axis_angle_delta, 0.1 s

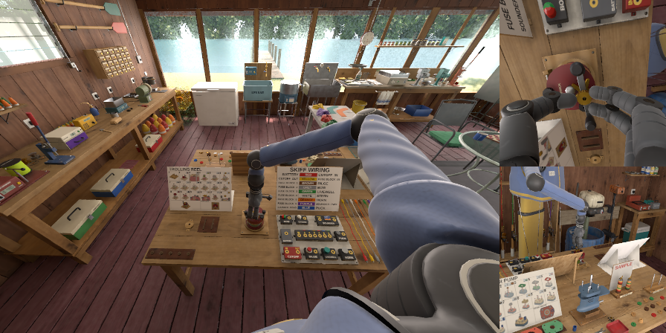R 651 -274 143, 0 0 -100, -81 58 0, 18, tips 0 -21 158, 15 19 160, -15 21 160. Base. Camera 137 -40 942, 72 -28 -63, -37 -93 0

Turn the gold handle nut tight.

position: 0.0 0.1 0.0; rotation: 0.00 0.00 1.00 25.0; gripper: 2.0; thumb: 0.0 0.0 0.0; index: 0.0 0.2 0.0; middle: 0.0 0.0 0.0
base: 0.0 0.0 0.0
